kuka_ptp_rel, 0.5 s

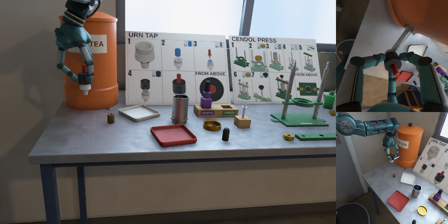R joints 0 41 47 27 -95 74, 583 22 143, 6 -20 -98, 28 -94 21, 38, tips 0 -26 151, 24 14 152, -24 14 152. Torso joints 832. Base. Camera -236 -262 334, 94 2 -34, 4 -100 5

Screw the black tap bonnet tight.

PTP_REL {A1 -1.44, A2 3.60, A3 -7.09, A4 -19.77, A5 -13.96, A6 -57.42}
GRIP(44.8)
SET_thumb({thumb_x 0.0, thumb_y -3.6, thumb_z 0.0})
SET_index({index_x 2.3, index_y 0.5, index_z -0.1})
SET_middle({middle_x -1.9, middle_y 0.8, middle_z 0.2})
